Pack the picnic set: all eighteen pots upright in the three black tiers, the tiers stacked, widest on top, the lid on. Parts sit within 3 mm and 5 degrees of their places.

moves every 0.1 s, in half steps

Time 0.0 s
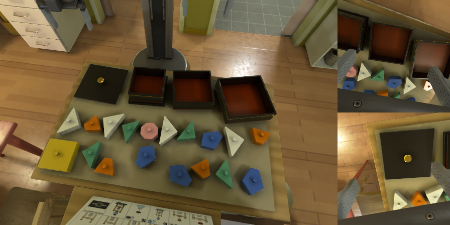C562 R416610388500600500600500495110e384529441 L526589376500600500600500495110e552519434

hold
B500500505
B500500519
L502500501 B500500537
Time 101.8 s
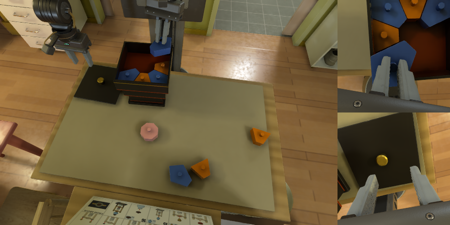C562 R417638373500600500402500520050e367548402 L492615376487593466407500536012e554524380

L488514497
L490524496
L497530498
L500532500
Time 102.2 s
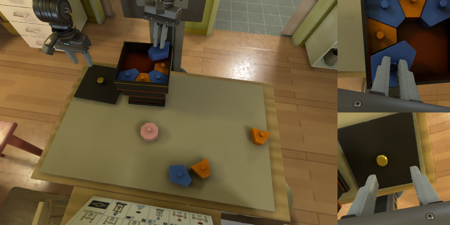C562 R417638373500600500402500520050e367548402 L490619375487593467407500535012e550527378

L502528501
L502526501
L502524501
L503522502
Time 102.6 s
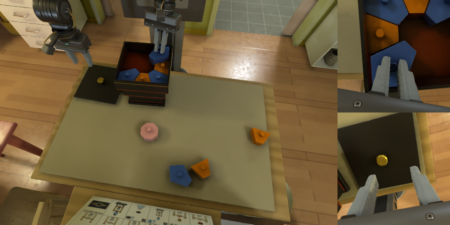C562 R417638373500600500402500520050e367548402 L491625375487593467407500536012e548531375

L508520502
L508518502
L506514501
L503512502
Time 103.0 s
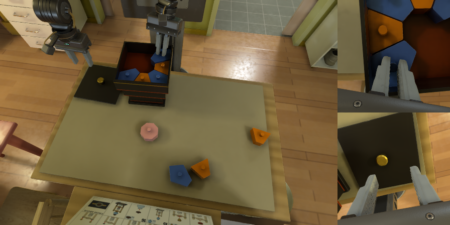C562 R417638373500600500402500520050e367548402 L492629376487593467407500536012e547533374

L502510501
hold
hold
L500500500
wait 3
L500500500500500500510
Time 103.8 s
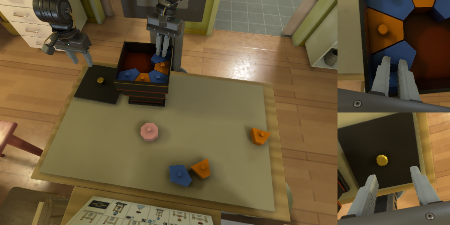C562 R417638373500600500402500520050e367548402 L492630376487593466407500536012e546533373

L500500500500500500506
hold
hold
hold
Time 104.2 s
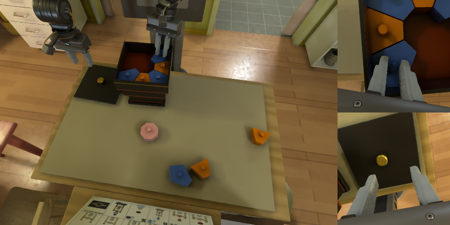C562 R417638373500600500402500520050e367548402 L492630376487593466407500536018e546533373

L502486501
L502466501
L503440499
L507424497
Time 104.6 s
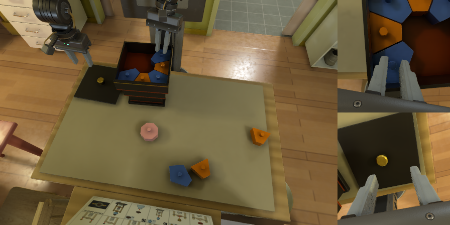C562 R417638373500600500402500520050e367548402 L492625376487593466407500536018e550530376

L521438485
L541466471501502498512
L563496454504504498500
L580514441507504497500e600532479
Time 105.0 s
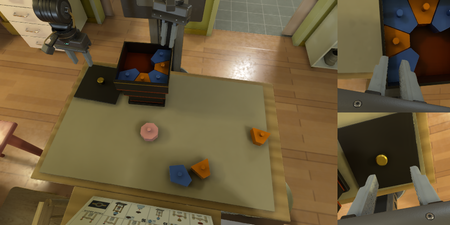C562 R417638373500600500402500520050e367548402 L498615372487593467407500537018e564528377

L591528436508506498500e607544479
L591532436509508496500
L590536438510508495500
L585538437510508495500
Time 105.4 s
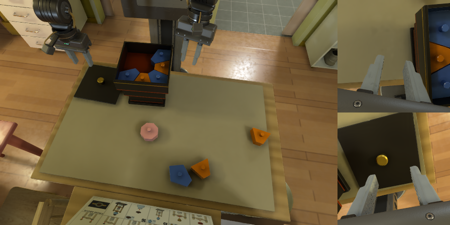C562 R417638373500600500402500520050e367548402 L518621357488596475409499541030e585538373

L585540437510508495500
L587540438509508494500
L587540438509508494500e560540506
L586540440509508494500e547522512
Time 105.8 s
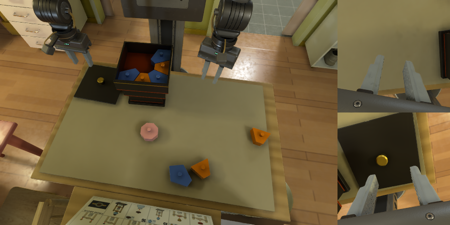C562 R417638373500600500402500520050e367548402 L536630345490598483412500547030e600549373

L587538438509508494500e537516513
L584536439509508494500e529520506
L585538437509508494500e523530497
L585540437509508494500e514530492
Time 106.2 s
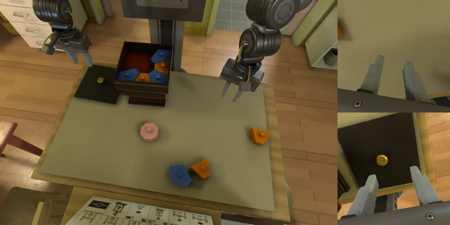C562 R417638373500600500402500520050e367548402 L553638332493599490414500552030e606553374

L587540438509508494500e505526489
L587540438509510494500e498528485
L584540439509508494500e491532480
L584540439507508493500
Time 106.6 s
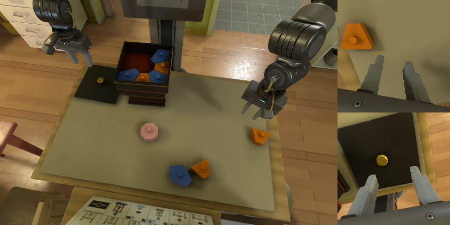C562 R417638373500600500402500520050e367548402 L569645321496600496417499556030e606560371

L578544442504506493500
L566550449502504497500
L544550466501502498500
L519542484
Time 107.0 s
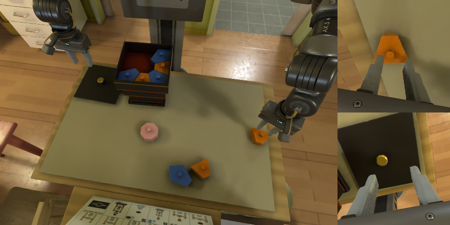C562 R417638373500600500402500520050e367548402 L585656309500600500419499559030e602567366

L502526497
L497510501
hold
hold
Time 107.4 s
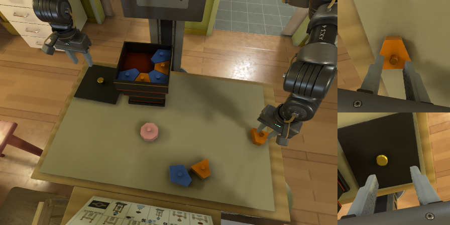C562 R417638373500600500402500520050e367548402 L586659309500600500419500559030e602569365

L500500500
L500504500
L500512500
L500518500
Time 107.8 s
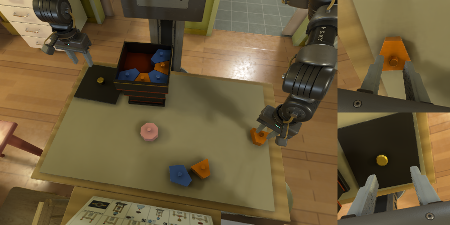C562 R417638373500600500402500520050e367548402 L586660309500600500419500559030e602570365

L500520500e505520499
L500516500e509520501
Le504516498
hold
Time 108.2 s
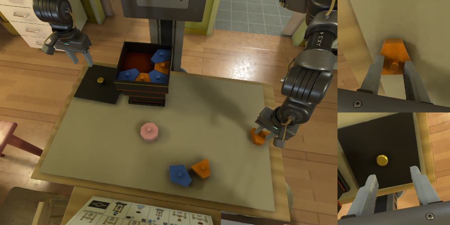C562 R417638373500600500402500520050e367548402 L586663309500600500419500559030e603573365

hold
L499500502500500500479
hold
hold
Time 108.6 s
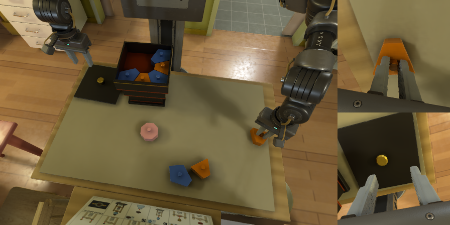C562 R417638373500600500402500520050e367548402 L586664309500600500419500559013e603574365

hold
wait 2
L496496502500498500497
L486490508500494500497
L470478514500486500497
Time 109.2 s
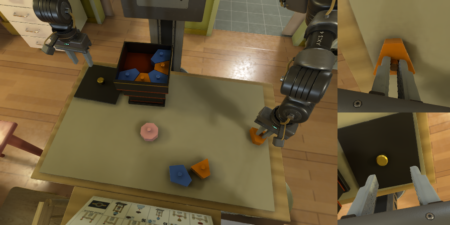C562 R417638373500600500402500520050e367548402 L585663309500600500419500558012e603573365

L450464524500478500497
L433452529500470500497
L421446536500466500497e486462503
L415444539500462500497e476450504
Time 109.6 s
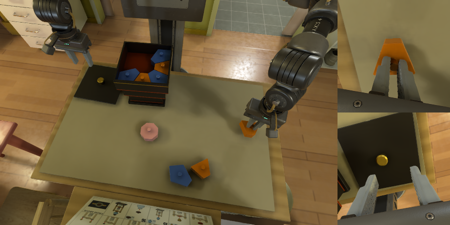C562 R417638373500600500402500520050e367548402 L572654315500600500409500541012e602568366

L414442541500460500497e470448503
L414442541502460501497e463446503
L414440541502462501497e458444503
L414442541502460501497e453444504
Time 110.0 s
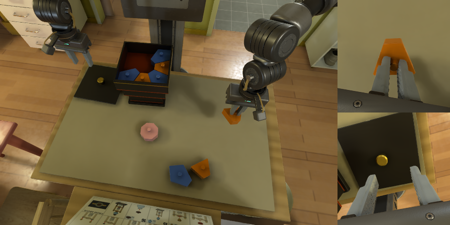C562 R417638373500600500402500520050e367548402 L554642323500600500401500515012e595557366

L414442541500460500497e451444507
L414442541500460500497e446442512
L415442539502460501497e445450509
L412440540502460501497e443452509
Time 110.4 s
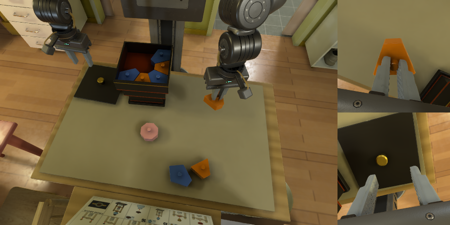C562 R417638373500600500402500520050e367548402 L537630332500600500401500486012e585545368

L412442540500460500497e440450515
L412442540500460500497e438454516
L411444542500460500505e435458519
L411450542502462501500e433458522
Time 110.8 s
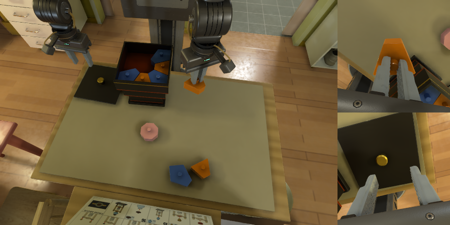C562 R417638373500600500402500520050e367548402 L519619340500600500409500459012e572536371

L407464544502462501500e429468517
L405478545500460500500
L399490546500460500500
L399498546500460500500
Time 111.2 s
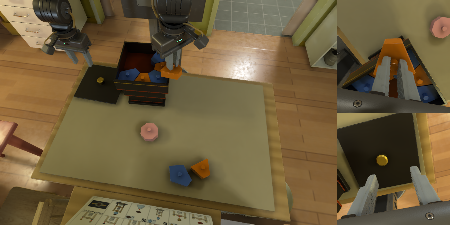C562 R417638373500600500402500520050e367548402 L499613349501600500423500436012e556532373

L398500548499460502500
L401500547499462502500e416496519
L401500547502462501500e412492528
L402500545502462501500
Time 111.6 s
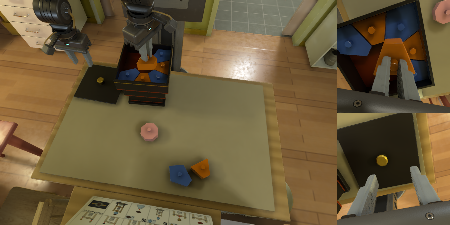C562 R417638373500600500402500520050e367548402 L478613358500600500444500417012e538532376

L408500542499464502500
L427504535499470502500
L453510523500480500500
L476512513500488500500
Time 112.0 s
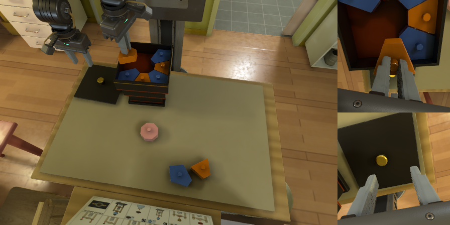C562 R417638373500600500402500520050e367548402 L463614366500600500463500407012e524534380

hold
hold
L501500498
hold
